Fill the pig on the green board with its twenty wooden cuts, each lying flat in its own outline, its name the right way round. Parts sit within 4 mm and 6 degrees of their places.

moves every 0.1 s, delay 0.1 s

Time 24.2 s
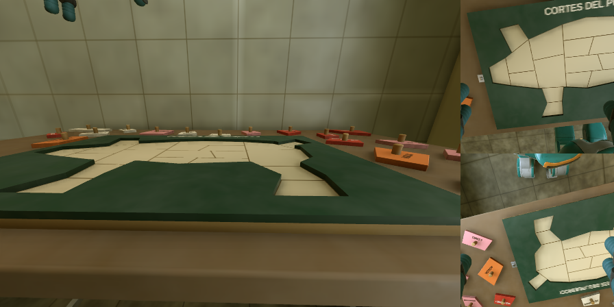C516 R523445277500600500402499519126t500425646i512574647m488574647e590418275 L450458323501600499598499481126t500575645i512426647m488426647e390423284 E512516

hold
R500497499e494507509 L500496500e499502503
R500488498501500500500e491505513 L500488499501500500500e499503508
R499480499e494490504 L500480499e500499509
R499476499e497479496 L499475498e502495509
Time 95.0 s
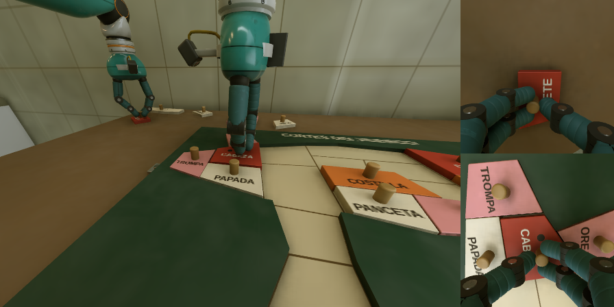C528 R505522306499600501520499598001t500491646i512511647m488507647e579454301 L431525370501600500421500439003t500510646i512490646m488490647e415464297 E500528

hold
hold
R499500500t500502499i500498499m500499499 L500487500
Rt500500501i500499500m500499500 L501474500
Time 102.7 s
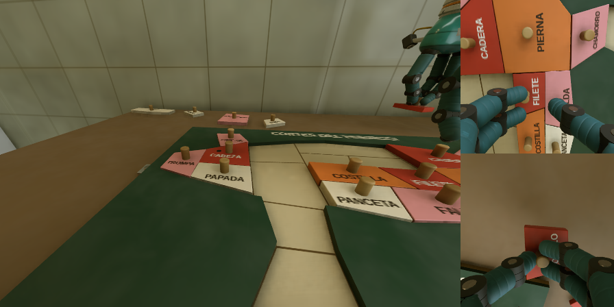C528 R609511346499600500599501517002t500491645i512510646m488511646e621449273 L563512287500600500477500403020t500519645i512482647m488482646e489453287 E500528

B490513436
R500500500 B489514431
B489515427
B488516425
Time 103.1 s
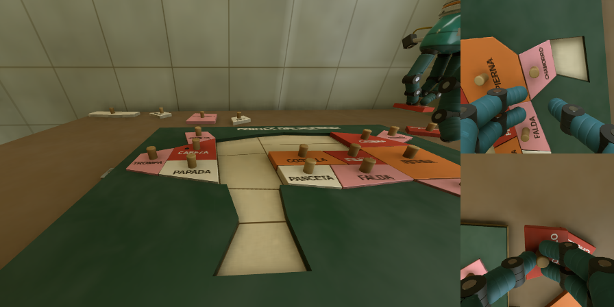C528 R609511346499600500599501517002t500491645i512510646m488511646e621449273 L563512287499600500477500403020t500519645i512482647m488482646e489453287 E500528

B488516425
B489516427
B489515431
B490513437
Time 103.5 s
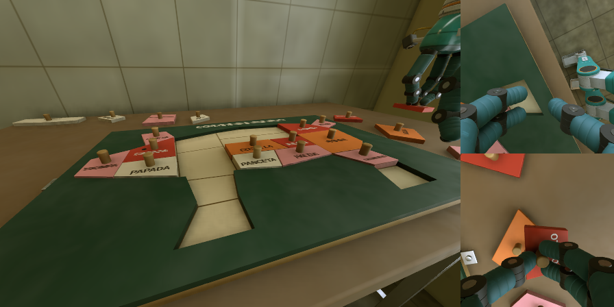C528 R609511346499600500599501517002t500491645i512510646m488511646e621449274 L563512287499600500477500403020t500519645i512482647m488482646e489453287 E500528

L500500500 B491511446
B493510455
B495507465
B496505476
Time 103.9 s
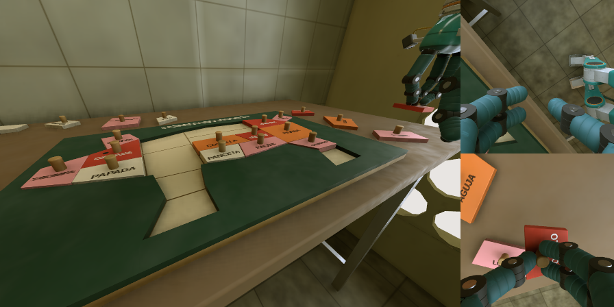C528 R609511346499600500599501517002t500491645i512510646m488511646e621449274 L563512287499600500477500403020t500519645i512482647m488482646e489453287 E500528

B498502489
hold
hold
hold
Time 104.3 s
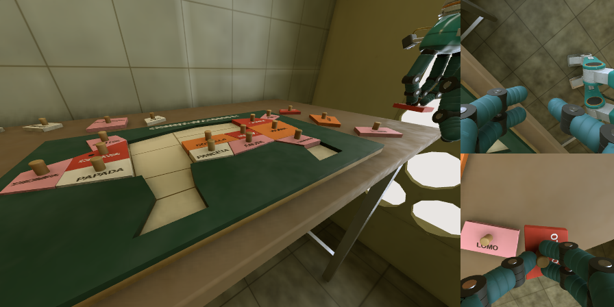C528 R609511346499600500599501517002t500491645i512510646m488511646e621449274 L563512286500600500477500403020t500519645i512482647m488482646e489453287 E500528

hold
hold
hold
hold
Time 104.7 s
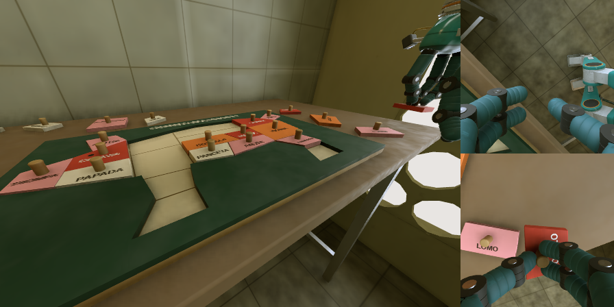C528 R609511346499600500599501517002t500491645i512510646m488511646e621449274 L563512287500600500477500403020t500519645i512482647m488482646e489453287 E500528

R492499497500502500500 L491499504500499500500
R483498493500505500500 L480498509
R472497489500507500500 L468497515500498500500
R464497486500510500500 L459497520500496500500
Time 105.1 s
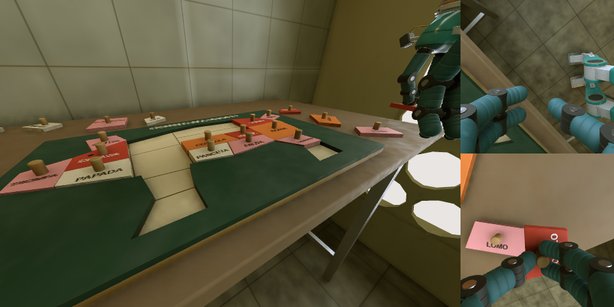C528 R604511344499600500599501512002t500491645i512510646m488511646e622448273 L557512289500600500479500402020t500519645i512482647m488482646e485453290 E500528

R456497483500512500500 L450497524500496500500
R451497481499513500500 L444497527500496500500e444496519
R449497480499514500500 L442497528500495500500e442497515
R448497480500514500500 L441497527499495500500e442498510
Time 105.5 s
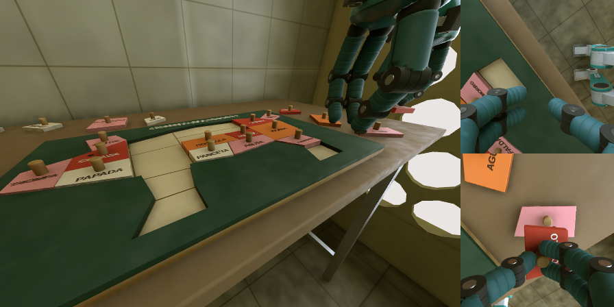C528 R581509335500600500600500491002t500491645i512510646m488511646e621446273 L531510301500600501486501401020t500519645i512482647m488482646e457452300 E500528

R449498479500514501500 L441498527499495500500
R449497480500514501500e486493513 L441498528500495501500
R449499480499515500500 L441499528500496501500
R448499480499515500500 L442499528500496500500
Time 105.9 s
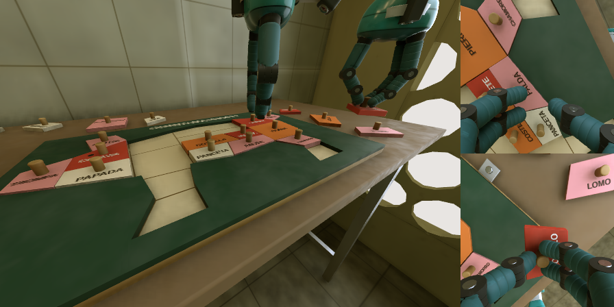C528 R561509327500600500596500473002t500491645i512510646m488511646e617444277 L508509312501600500493500400020t500519645i512482647m488482646e437452301 E500528

R448500479499514501500 L441500528500495500500
R449499480500514501500 L441499527500495501500
R449500480500514500500e470495521 L441500527500495501500e459498485
R449501480500514500500e466494521 L441501527500495500500e461498483
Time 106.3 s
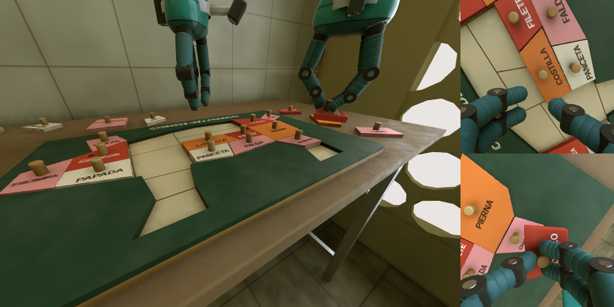C528 R538509318499600500588501453002t500491645i512510646m488511646e607443285 L482509324501600500500500400020t500519645i512482647m488482646e415453296 E500528

R449501480499514500500e463496520 L441501527500495500500e466500483
R449501480499514500500e460497519 L441501527500496500500e471501484
R449502480500515500500e457497517 L441502527500496500500e475501485
R449503479500515500500e456498515 L441503527500495500500e480501487
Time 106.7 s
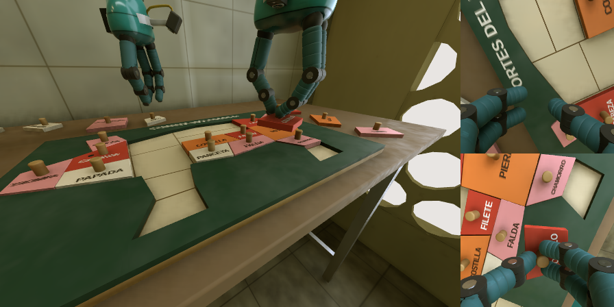C528 R516509309500600499576500435002t500491645i512510646m488511646e590441294 L456510336502600500507500400020t500519645i512482647m488482646e399453289 E500528

R449502480500514501500e452498512 L441502527500495501500
R449503480500514501500e452499509 L442503526500495501500
R453504481500513500500e454500506 L447504524500496500500
R459504484500511500500e459498502 L453505522500496500500
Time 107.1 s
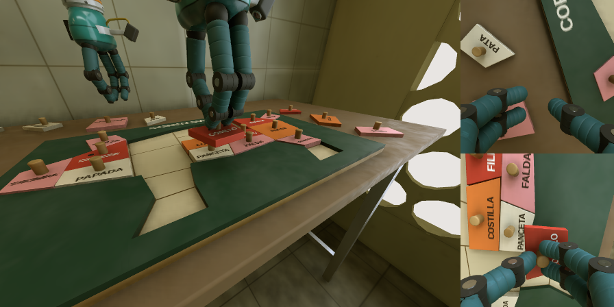C528 R493510300500600499560500420002t500491645i512510646m488511646e569440300 L430511347502600500514499401020t500519645i512482647m488482646e392453284 E500528

R468509487500509501500e468503501 L463510517
R477512491501507501500 L473513512501498501500
R487518494500504500500 L484520507
R492517497 L492519504
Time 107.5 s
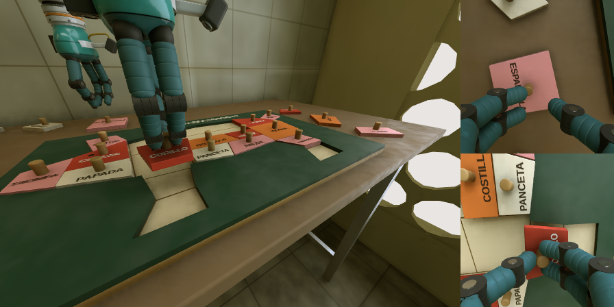C528 R480515295500600500550500413002t500491645i512510646m488511646e554441300 L415516354502600500518499402020t500519645i512482647m488482646e391456283 E500528

R497511499 L497512502
R500503500500500501500
hold
R500500500
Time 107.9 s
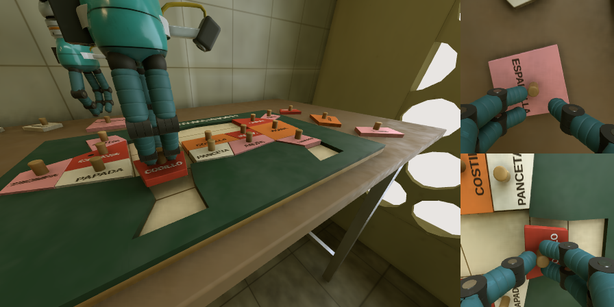C528 R479519294499600499549500413002t500491645i512510646m488511646e551444301 L414520355501600500518500402020t500519645i512482647m488482646e391458284 E500528

L500501500t500496500i500504500m500504500
R502501501500501500500 L502506501i500505500m500505500
R505502501 L505511503t500496500
R504503501500501500500 L504512502t500496500i500505500m500505500
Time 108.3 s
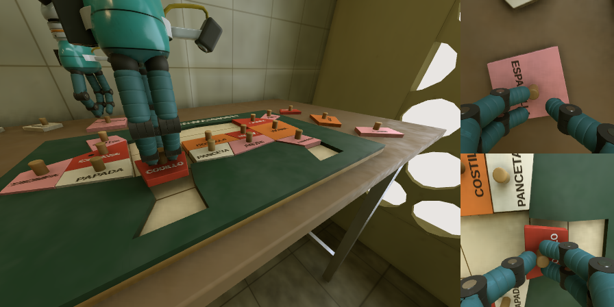C528 R480519295499600499548500412002t500491645i512510646m488511646e553444301 L415522356501600500518500402013t500516645i512486647m488486647e392460284 E500528

R502504500 L502511501t500496500i500505500m500505500
R500506500 L500507500t500496500i500505500m500505500
R500508500 L500504500t500496500i500505500m500505500
R501507499 Lt500496500i500502500m500505500
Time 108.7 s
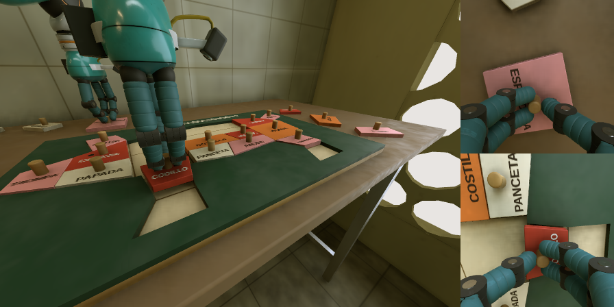C528 R480521295499600499548500412002t500491645i512510646m488511646e553445301 L416525356501600500518500402005t500512645i512490647m488490647e393461285 E500528

R501505497 Lt500499500m500501500
R501503498 Lt500497498i500503498m500502498
Lm500502498
R500500500 Lt500495499i500504499m500504499
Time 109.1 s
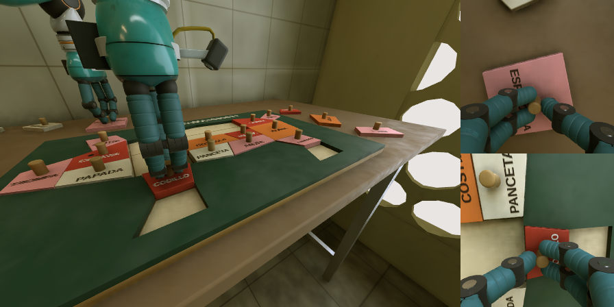C528 R481523294499600499548500412002t500491645i512510646m488511646e553446301 L416526356501600500518500402003t500511645i512492647m488491647e393461285 E500528

Lt500496499
Rt500503499 L500497500i500503500
Rt500500499i500501500m500500499 L500487500
Rt500494500i500505500m500504500 L500475500
Rt500490500i500508500m500507500 L503472497500505500500
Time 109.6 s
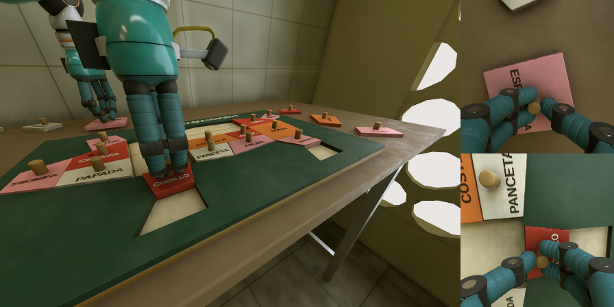C528 R481523294499600499548500412003t500490645i512510646m488511646e553446301 L416522356501600500518500402002t500511646i512492647m488491647e392459284 E500528

Rt500491501m500507501 L508476494500511500500
L512481490500518500500
R500498500 L515486487500524500500e495490495
R500487500 L519491484500529500500
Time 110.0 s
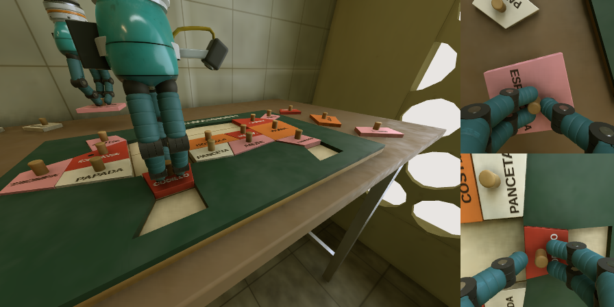C528 R481523294499600499548500412018t500482645i512517646m488517647e553446301 L419513353501600500502500400002t500511646i512492647m488491647e391456283 E500528

R502476500 L521495482500532500500
R509472504 L522496482500534500500
R519476509 L522498481500534500500
R531484515 L523498481500534500500
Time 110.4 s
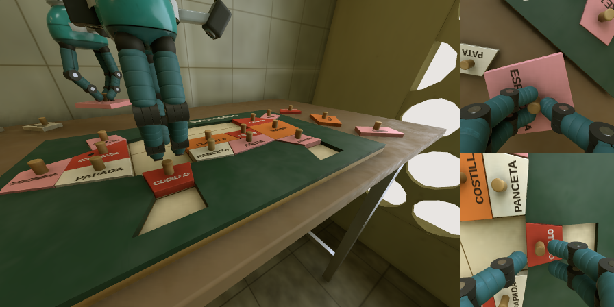C528 R482514295499600499548500412020t500481646i512518646m488518647e556442301 L428510346501600500456501410002t500511646i512492647m488491647e389454281 E500528

R541491519 L523498481499534500500e499496498
R550495523 L522499482499534500500
R556496526 L522499482500534500500
R558497527e552498485 L523500481500534500500
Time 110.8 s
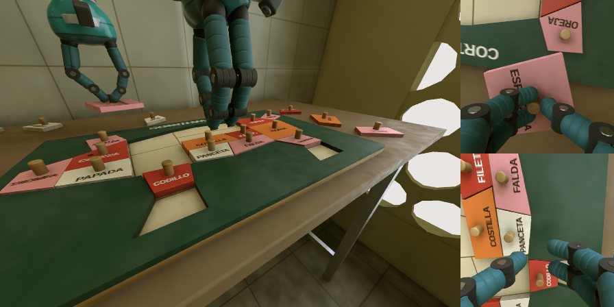C528 R500509303499600500548500412020t500481646i512518646m488518647e573440299 L437509337501600500417501445001t500511646i512492647m488491647e388453280 E500528

R558497527 L522499481500534500500
R558498527500501499500 L522500481500534500500
R559499527 L522501481499534500500
R559499527 L522501482499534500500
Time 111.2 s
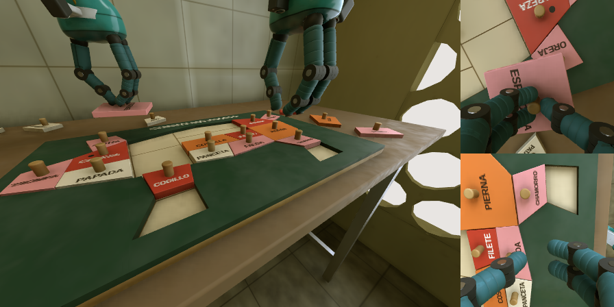C528 R525509315499600499547500412020t500481646i512518646m488518647e596440291 L447510328501600500400501494001t500511646i512492647m488491647e389454281 E500528

R558500527 L523501481500534500500
R558501527 L523501481500534499500e507500506
R559502527e522502482 L523501481500534499500e508499506
R559503527e518502484 L522502481500534500500
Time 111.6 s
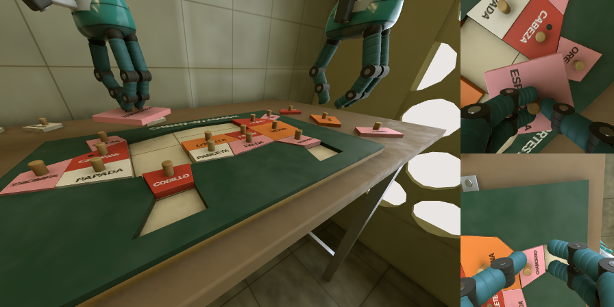C528 R551508327499600500547500412020t500481646i512518646m488518647e610443282 L457510320501600500411501545001t500511646i512492647m488492647e392454284 E500528

R557502527e513502488 L521502482500534500500
R553505525 L520503483499531500500
R547505522 L518503485500527500500
R537510517 L515508488500522500500
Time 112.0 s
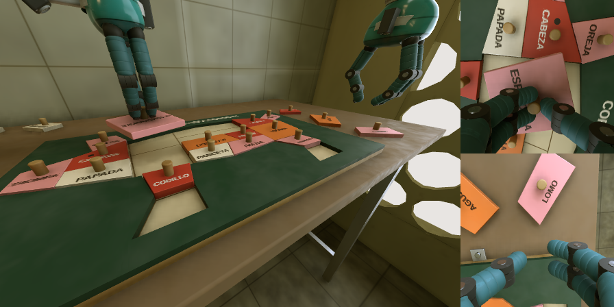C528 R577510339499600499547500412020t500481646i512518646m488518647e617444277 L467511312501600499444501583001t500511646i512492647m488492647e396455287 E500528

R527515513 L511513491500516499500
R516520508 L506517495500510499500
R508521504 L503518497500505500500
R503513502 L502511499
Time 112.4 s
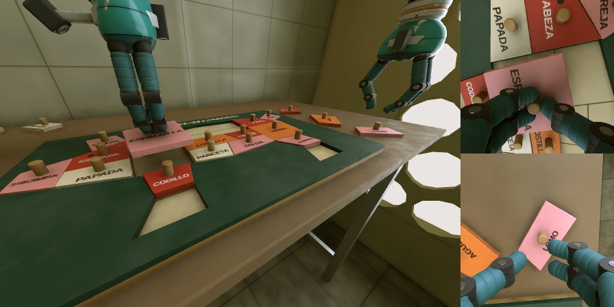C528 R589516344499600499547500412020t500481646i512518646m488518647e618448277 L472516308501600499468501595001t500511646i512492647m488492647e399459289 E500528

L500504500
hold
hold
R501506498t500505500i500497500m500495500 L499500499500501500500
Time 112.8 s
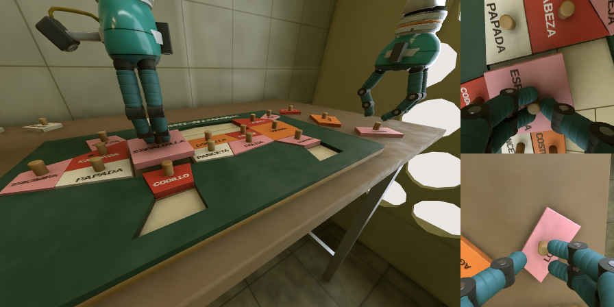C528 R590519345500600500547500412020t500481646i512518646m488518647e618449277 L472519308501600499469501595001t500511646i512492647m488492647e399461289 E500528

R501511497i500496500 L498501498500503500500
R501513497t500506500m500494500 L498502499
R501511499t500506500i500496501m500494500 L499503500
R500507500t500505500i500496501m500494500 L500507500
